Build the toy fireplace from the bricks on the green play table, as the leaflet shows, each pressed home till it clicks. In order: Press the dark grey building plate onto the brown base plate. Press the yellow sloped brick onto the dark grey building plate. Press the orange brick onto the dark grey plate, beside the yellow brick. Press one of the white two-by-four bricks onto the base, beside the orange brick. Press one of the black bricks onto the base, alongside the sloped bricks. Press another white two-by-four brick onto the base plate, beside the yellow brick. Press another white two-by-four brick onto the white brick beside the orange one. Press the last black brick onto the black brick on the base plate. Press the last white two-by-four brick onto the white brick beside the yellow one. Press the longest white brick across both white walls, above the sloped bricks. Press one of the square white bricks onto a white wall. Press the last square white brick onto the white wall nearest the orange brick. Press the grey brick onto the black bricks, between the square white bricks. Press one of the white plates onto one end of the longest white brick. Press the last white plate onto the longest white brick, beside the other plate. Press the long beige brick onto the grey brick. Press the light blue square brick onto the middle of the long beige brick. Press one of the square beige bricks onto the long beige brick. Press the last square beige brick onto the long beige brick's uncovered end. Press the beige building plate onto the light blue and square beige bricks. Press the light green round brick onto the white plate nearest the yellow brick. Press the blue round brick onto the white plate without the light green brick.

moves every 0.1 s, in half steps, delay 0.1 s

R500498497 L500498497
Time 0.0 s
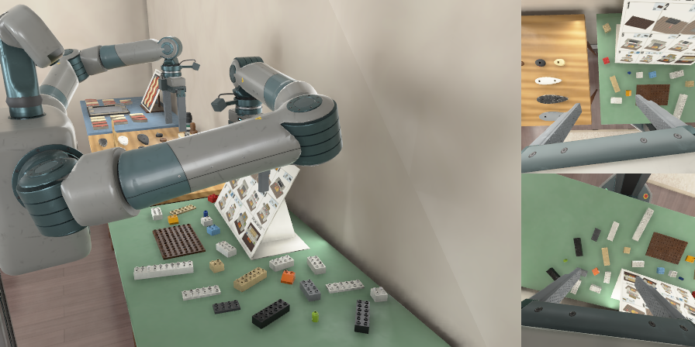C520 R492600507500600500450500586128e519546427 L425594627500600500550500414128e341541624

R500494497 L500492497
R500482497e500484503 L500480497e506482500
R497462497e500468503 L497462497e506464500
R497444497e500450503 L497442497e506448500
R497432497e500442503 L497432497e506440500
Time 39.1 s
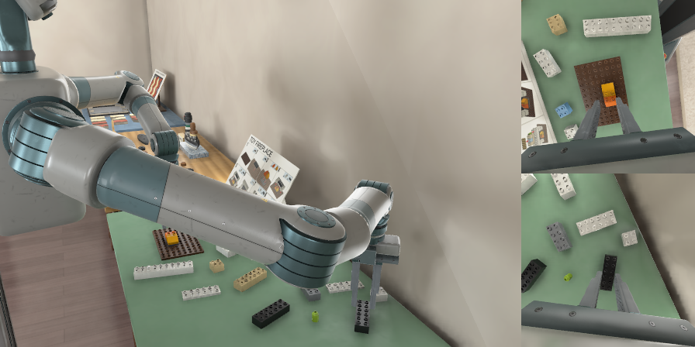C520 R559660464500600500597500476029e515581392 L432656560500600500403500475038e387558624

L561494475500550500528
L562496473500550500500
L562498473500550500500
L562498473500552500500
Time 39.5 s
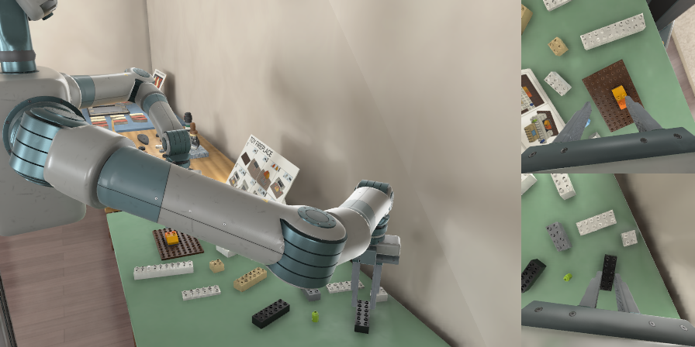C520 R559660464500600500597500476029e515581392 L441655556500600500400500502080e398556620

L564498475500552500500
L564496475500552500500
L561496475500550497500e560484468
L561496475500550497500e558484466
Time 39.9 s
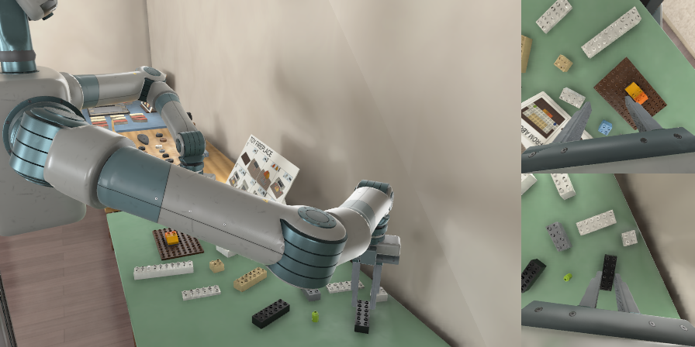C520 R559660464500600500597500476029e515581392 L452655552499600500405499530080e409554615

L561498475499550499500e557486465
L561498475500550500500e556496463
L562498476500552500500e554498462
L562498473499552499500e551496464
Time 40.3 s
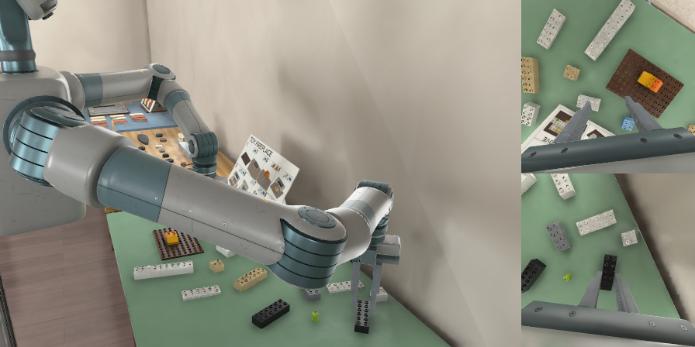C520 R559660464500600500597500476029e515581392 L462655548499600500416499555080e418552609

L561500475499550499500e547498463
L551510479500542497500e540506469
Re501500507 L538520485500532497500
L522528491
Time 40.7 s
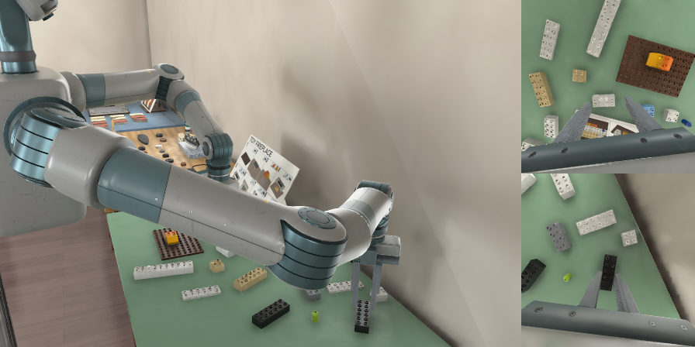C520 R559660464500600500597500476029e515581392 L471656544500600500434500575080e424552604

L510526496500510500500
L501520499
hold
hold
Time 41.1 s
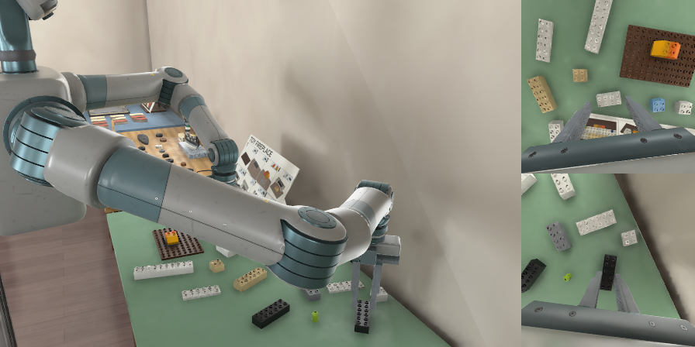C520 R559660464500600500597500476029e515581392 L473660543499600500438500579080e426554603

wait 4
L496498501
hold
hold
hold
L496516504
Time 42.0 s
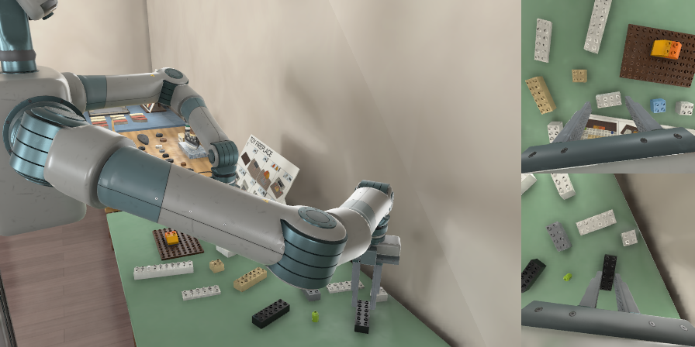C520 R559660464500600500597500476029e515581392 L473660543500600500439500579080e426554603

L494534505
L494544505
L497540503
L497528500
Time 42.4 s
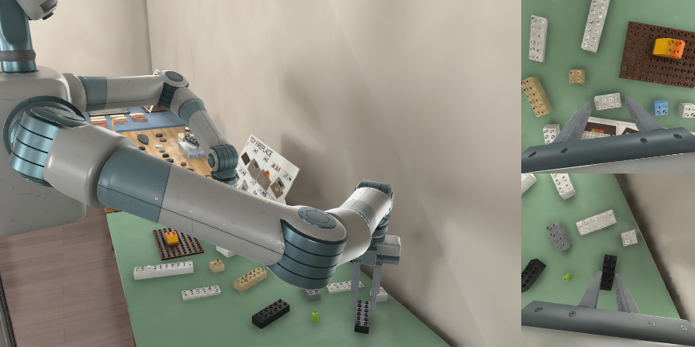C520 R559660464500600500597500476029e515581392 L473665544499600500439500579080e426558602

hold
L497504500
L497500500499500499460
L497498500499500499460
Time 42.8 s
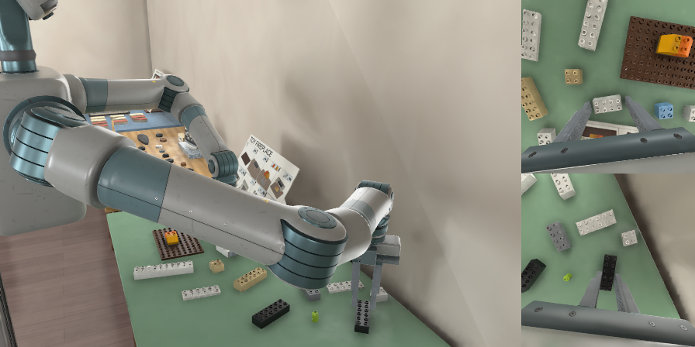C520 R559660464500600500597500476029e515581392 L473668544500600500439500579080e426560602

L497498500500500500460
L497498500500500500490
L497496500500498500490
L499488501500498500490
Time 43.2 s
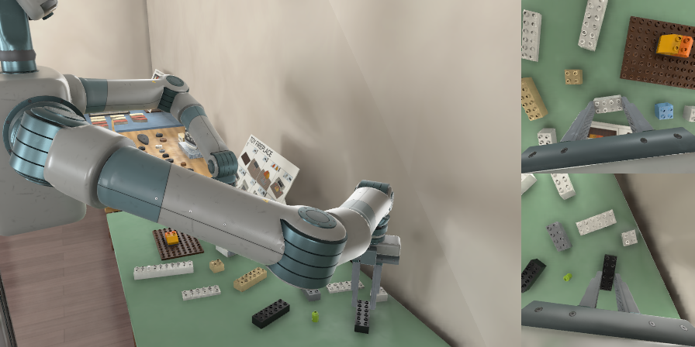C520 R559660464500600500597500476029e515581392 L473668544500600500438500579062e426560602

L499478501
L499462501
L496448501
L488438508501492499500
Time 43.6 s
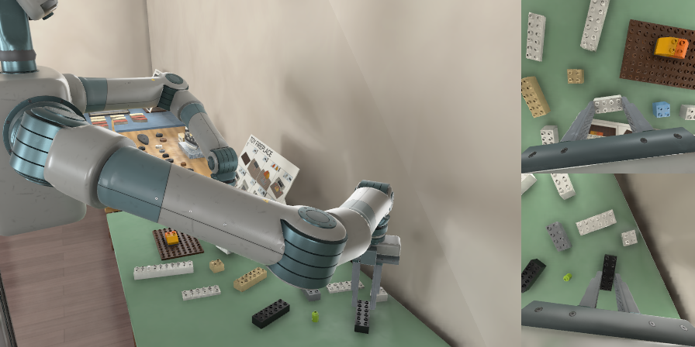C520 R559660464500600500597500476029e515581392 L473663544500600500438500578062e425557603

L477438516500484500500
L462450526500470500500
L450464534500460500500
L443478541500452500500
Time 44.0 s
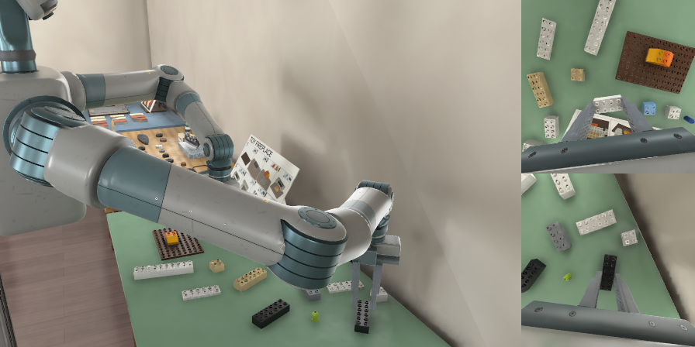C520 R559660464500600500597500476029e515581392 L468655547500600500428500570062e420552608

L441486545500450500500
L440490544500450500500
L438492545500450500500e440496538
L437492543500448500500
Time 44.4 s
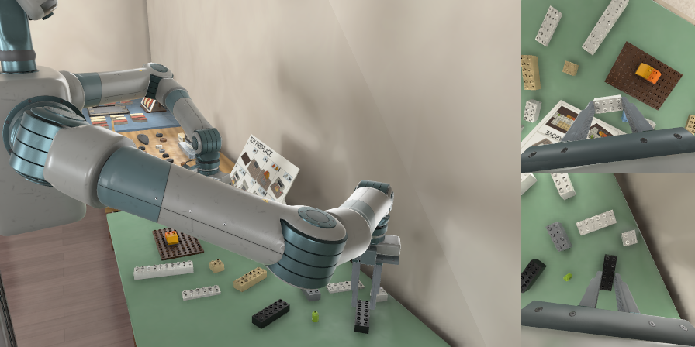C520 R559660464500600500597500476029e515581392 L459653554501600500412501547062e410551615

L438490545499448501500
L437492543500448503500
L438492545500448503500
L438492545501448501500
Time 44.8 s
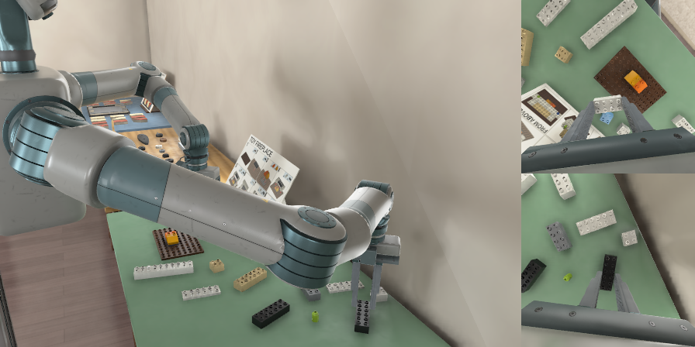C520 R559660464500600500597500476029e515581392 L450652561500600500402500520062e398551620

L440492544500448500500
L438492542500450500500
L438492542500450500500
L437492543500448500500e422498522
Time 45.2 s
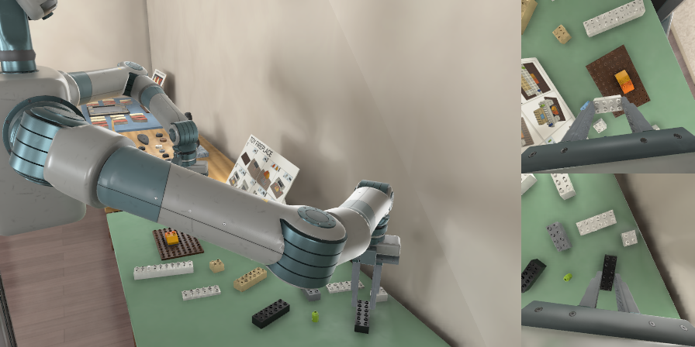C520 R559660464500600500597500476029e515581392 L440651568500600500400500492062e385551625

L440496544501450501500
L449506536501458501500
L462520526501468501500
L477526516500480500500
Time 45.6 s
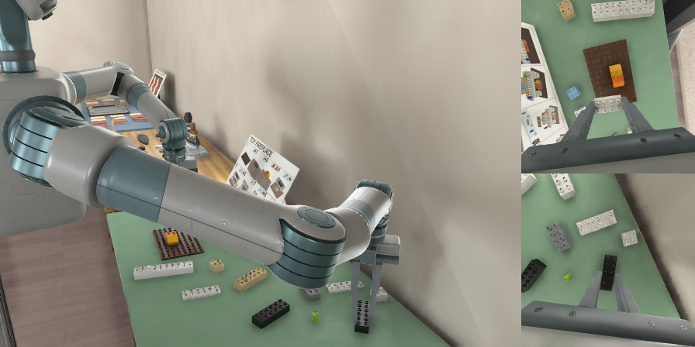C520 R558660464500600500597500476029e515581392 L432652574500600500405500468062e374552628

L488526508
L494522503
L497518500
L499512499
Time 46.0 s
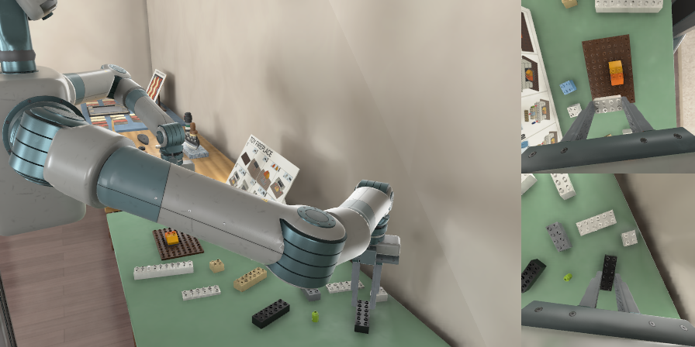C520 R559660464500600500597500476029e515581392 L431656576500600500407500464062e373554628

L499508499
hold
hold
hold
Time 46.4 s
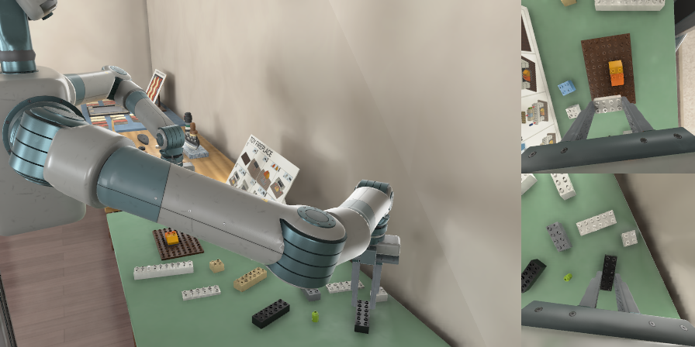C520 R559660464500600500597500476029e515581392 L431657575500600500407500464062e373555628

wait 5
L500518497
L502536496500502500500
L502544496
L500540497
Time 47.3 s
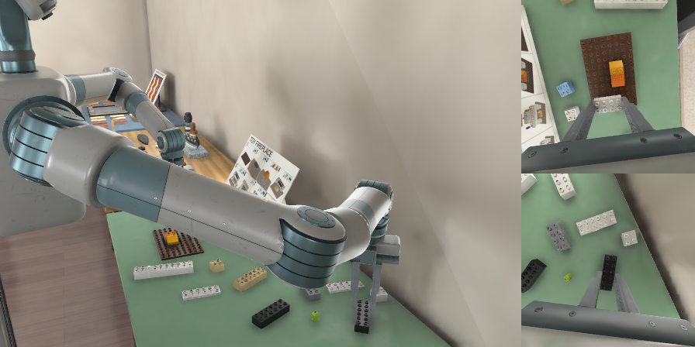C520 R559660464500600500597500476029e515581392 L431661575500600500407500464062e375558628

L499532499
L496524498
L497512500
L497504503
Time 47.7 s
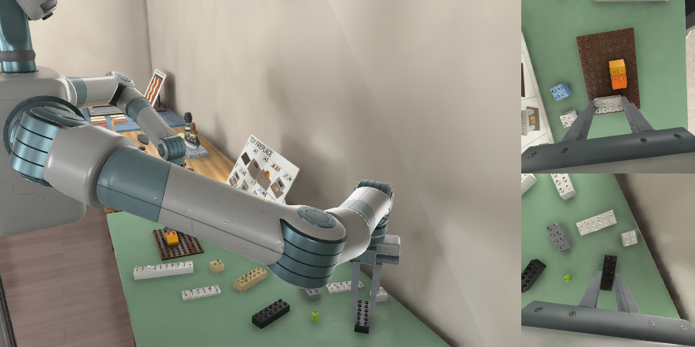C520 R559660464500600500597500476029e515581392 L431666575500600500407500465062e375560627

L496500498
L496500496
L500500494
L504500496
